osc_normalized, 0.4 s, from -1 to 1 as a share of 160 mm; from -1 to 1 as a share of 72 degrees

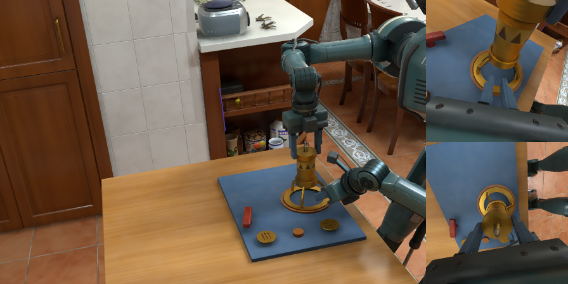R 430 -2 985, -1 0 -100, -100 -6 1, 58. L 405 51 873, 36 -71 -61, -89 -45 0, 14. Base. Camera 882 1277 1705, -14 -88 -45, -98 20 -9

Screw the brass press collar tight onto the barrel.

[0.000, 0.000, 0.000, 0.000, -0.005, -0.004, -0.33, 0.000, 0.000, 0.000, 0.000, 0.000, 0.000, 0.74, 0.000, 0.000, 0.000]
